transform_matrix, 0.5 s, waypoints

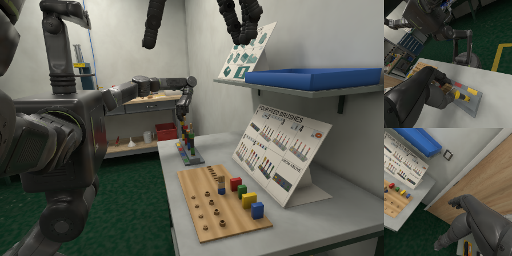R 325 -423 498, 0 0 -100, 100 -1 0, 96, tips 15 -12 123, 21 106 124, 4 106 125, -13 107 122, -28 104 102. L 442 499 172, -1 -2 -100, 60 80 -2, 9, tips 16 -33 124, 23 -59 125, 7 -57 125, -10 -43 56, -22 -42 51. Base. Camera 255 -701 462, 19 94 -28, 97 -22 -7
right matrix: 0.008 1.000 0.001 0.325 1.000 -0.008 -0.002 -0.423 -0.002 0.001 -1.000 0.498; gripper: 0.096; thumb: 0.015 -0.012 0.123; index: 0.021 0.106 0.124; middle: 0.004 0.106 0.125; ring: -0.013 0.107 0.122; little: -0.028 0.104 0.102
left matrix: -0.800 0.600 -0.008 0.442 0.600 0.800 -0.015 0.499 -0.002 -0.017 -1.000 0.172; gripper: 0.009; thumb: 0.016 -0.033 0.124; index: 0.023 -0.059 0.125; middle: 0.007 -0.057 0.125; ring: -0.010 -0.043 0.056; little: -0.022 -0.042 0.051
base: 0.000 0.000 0.000

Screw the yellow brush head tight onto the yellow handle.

right matrix: 0.008 1.000 0.001 0.324 1.000 -0.008 -0.001 -0.422 -0.001 0.001 -1.000 0.498
left matrix: -0.801 0.598 -0.011 0.442 0.598 0.801 -0.010 0.500 0.003 -0.014 -1.000 0.172; gripper: 0.038; thumb: 0.015 -0.020 0.124; index: 0.023 -0.073 0.125; middle: 0.007 -0.073 0.125; ring: -0.010 -0.041 0.061; little: -0.021 -0.040 0.056
